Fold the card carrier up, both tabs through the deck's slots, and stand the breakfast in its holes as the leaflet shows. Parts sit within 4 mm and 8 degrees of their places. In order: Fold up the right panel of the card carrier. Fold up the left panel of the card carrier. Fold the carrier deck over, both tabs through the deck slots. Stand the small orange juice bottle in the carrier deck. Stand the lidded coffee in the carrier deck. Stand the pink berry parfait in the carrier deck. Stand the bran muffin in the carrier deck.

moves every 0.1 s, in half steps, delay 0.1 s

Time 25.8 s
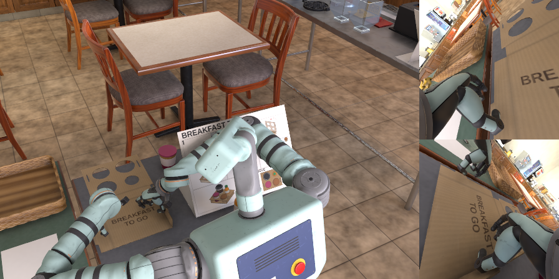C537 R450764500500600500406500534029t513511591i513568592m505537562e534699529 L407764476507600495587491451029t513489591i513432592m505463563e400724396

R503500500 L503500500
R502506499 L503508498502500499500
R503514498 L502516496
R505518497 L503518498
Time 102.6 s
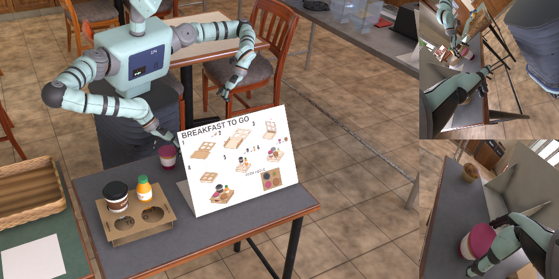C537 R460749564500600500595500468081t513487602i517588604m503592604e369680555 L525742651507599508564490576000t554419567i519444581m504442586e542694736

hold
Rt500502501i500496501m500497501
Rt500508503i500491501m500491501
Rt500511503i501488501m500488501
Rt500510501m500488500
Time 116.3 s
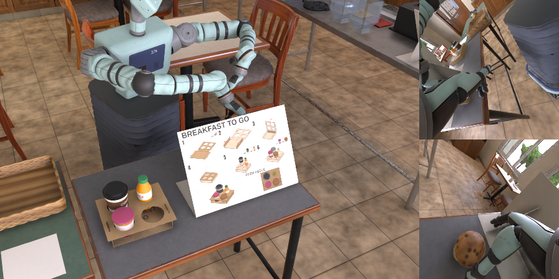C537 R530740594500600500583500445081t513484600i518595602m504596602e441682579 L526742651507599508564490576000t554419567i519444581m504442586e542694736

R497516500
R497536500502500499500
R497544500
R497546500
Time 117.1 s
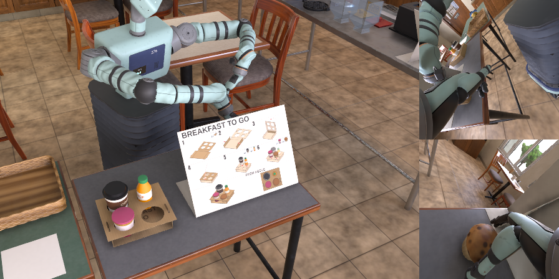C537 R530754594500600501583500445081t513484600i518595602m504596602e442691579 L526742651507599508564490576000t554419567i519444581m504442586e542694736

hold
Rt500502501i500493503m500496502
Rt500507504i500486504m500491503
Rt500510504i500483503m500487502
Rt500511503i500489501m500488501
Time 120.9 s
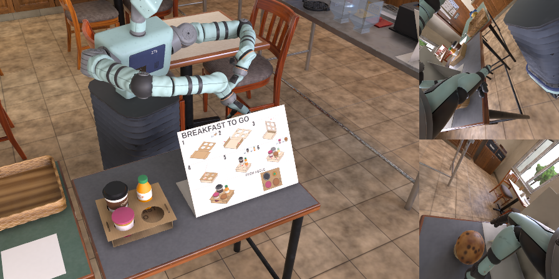C537 R532740593500600500595500468081t513483600i518594602m504596602e440684577 L526742651507599508564490576000t554419567i519444581m504442586e542694736

Ri500503498
hold
R498498501
R502512499
R505530497
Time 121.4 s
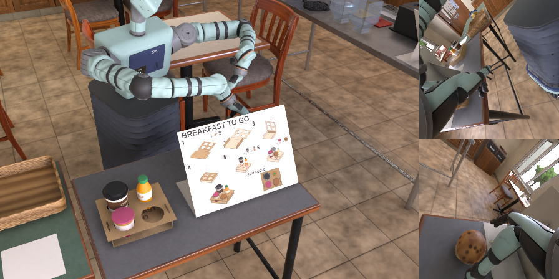C537 R532740594500600500595500468081t513483600i518594602m504596602e440685577 L526742651507599508564490576000t554419567i519444581m504442586e542694736

R506542498
R502548499
R497544500
R498532501
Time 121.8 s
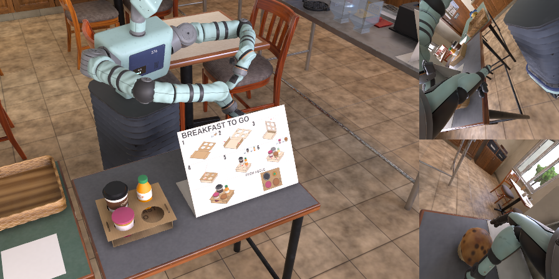C537 R534751593500600500595500468081t513483600i518594602m504596602e441692579 L526742651507599508564490576000t554419567i519444581m504442586e542694736

R498518501
hold
R496498501498500501500
R496496501
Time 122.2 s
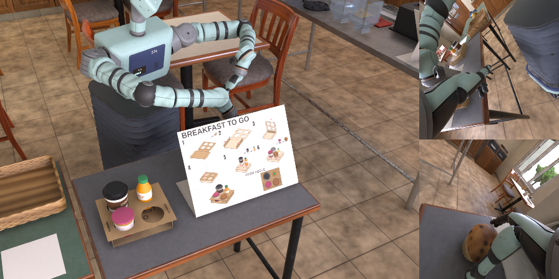C537 R534754593500600500595500468081t513483600i518594602m504596602e442693579 L526742651507599508564490576000t554419567i519444581m504442586e542694736

R496496501500500500500i500501500m500499501
Rt500506503i500489503m500494503
R496494501t500511505i500484503m500488503
Ri500487502m500488502
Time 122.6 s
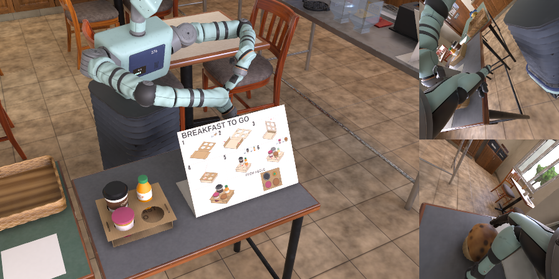C537 R534754593500600500595500468081t513487602i518585605m504590604e442693579 L526742651507599508564490576000t554419567i519444581m504442586e542694736

Rt500509502i500493500m500490501
Rt500504500i500502500m500494500
Rt500496499m500494501
Rt500501500i500497500m500499500
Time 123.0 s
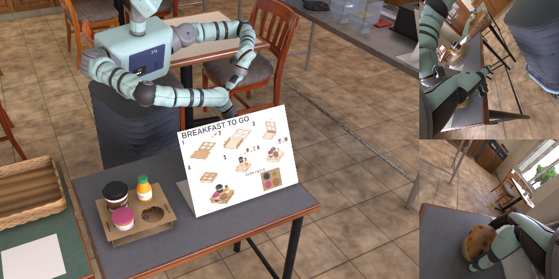C537 R534754593500600500595500468077t513492603i518582605m504581605e442693579 L526742651507599508564490576000t554419567i519444581m504442586e542694736

Rt500509502i500493501m500499501
Rt500515503i500490501m500498500
Rm500497500
Rt500511502m500496500
R497496502
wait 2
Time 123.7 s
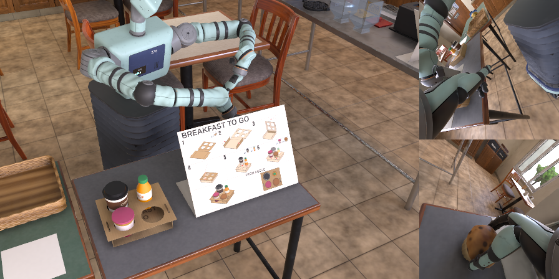C537 R534754593499600500595500468071t513495605i518578606m504580605e442693579 L526742651507599508564490576000t554419567i519444581m504442586e542694736

R496480501e499502498
R493462497500502500500
R481440494500510500500
R466424490500520500500
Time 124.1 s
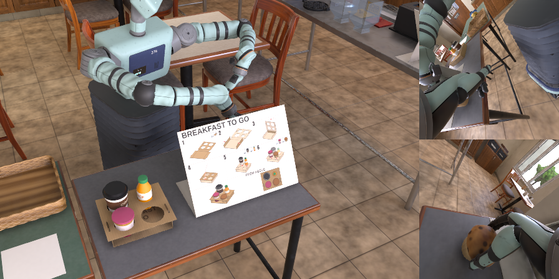C537 R533749593499600500594500467069t513496605i518577606m504579605e440689577 L526742651507599508564490576000t554419567i519444581m504442586e542694736

R446424482500526500500
R431430475500528500500
R423438474500528500500
R419444472501528502500
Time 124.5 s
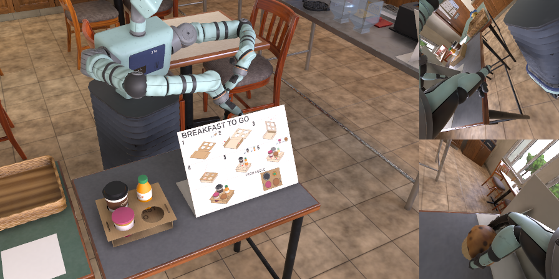C537 R521734588501600500586499449068t513497605i518577606m504578605e431676569 L526742651507599508564490576000t554419567i519444581m504442586e542694736

R418448470501526502500
R416450468501526502500
R414452465500524503500e435470475
R415454462500524503500e433470479
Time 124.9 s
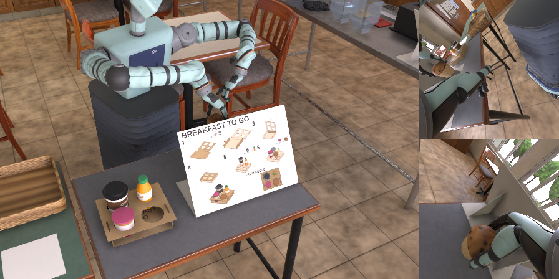C537 R506724582501600500576499435067t513498605i518576606m504578605e420668565 L526742651507599508564490576000t554419567i519444581m504442586e542694736

R417456459501524502500
R419458455501524502500
R420460449500524503500t501506501i499494500m499497500
R422462445500522503500
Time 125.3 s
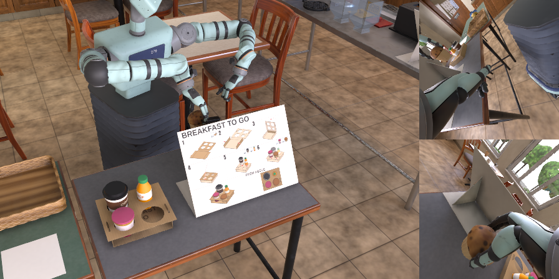C537 R486714572501600500562500421066t513498605i518576606m504578605e400660560 L525742651507599508564490576000t554419567i519444581m504442586e542694736

R424464441501522502500
R429466438500522500500
R433470430498522501500
R437476425500522503500
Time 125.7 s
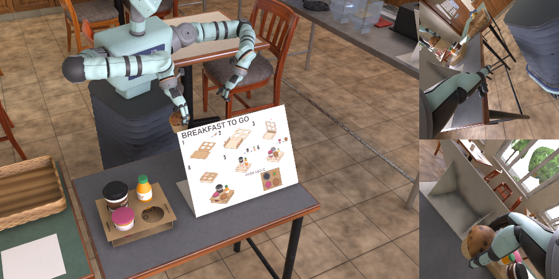C537 R470707558501600500548499412065t513498605i517575606m503577606e384657559 L525742651507599508564490576000t554419567i519444581m504442586e542694736

R442480421501522502500
R449484418500522500500
R456490414498520501500t499507500i501495500m501499500
R461496410498520501500
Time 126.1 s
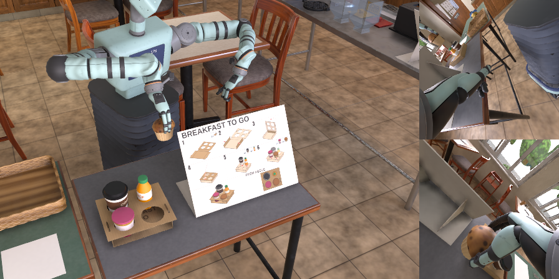C537 R459704540500600501533500406065t513498605i517575606m503577606e375658559 L525742651507599508564490576000t554419567i519444581m504442586e542694736

R467506408500520500500
R474514408499520498500t500507500i500494500m500498500
R482522409497520500500
R486530412498520501500t500508501i499493500m500497500
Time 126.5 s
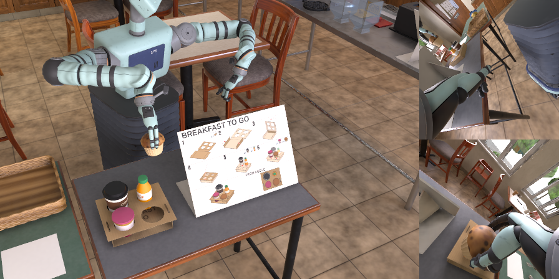C537 R453706519501600501518501402064t512499604i518575605m504577606e375662558 L525742650507599508564490576000t554419567i519444581m504442586e542694736

R493540414498520501500
R497548419497520500500
R501558428497518500500
R503568439497516500500
